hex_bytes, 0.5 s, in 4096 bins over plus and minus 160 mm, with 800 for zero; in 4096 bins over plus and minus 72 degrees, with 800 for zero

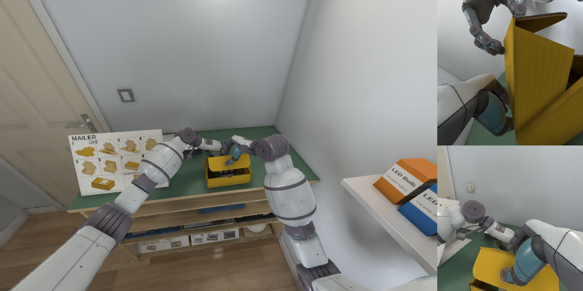R 39 476 514, -49 87 9, -15 -18 97, 45, tips 22 25 154, 30 91 155, 6 91 155. L -6 599 646, 21 94 28, -96 25 -9, 20, tips 21 -38 153, 30 -78 154, 6 -78 154. Base. Camera 1530, 0 62 78, 100 0 0

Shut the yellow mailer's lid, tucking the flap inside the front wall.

7408039457227FD786A178008067F4800800800800800800800800800800800800D538008008007FF7F3807800800800800800800
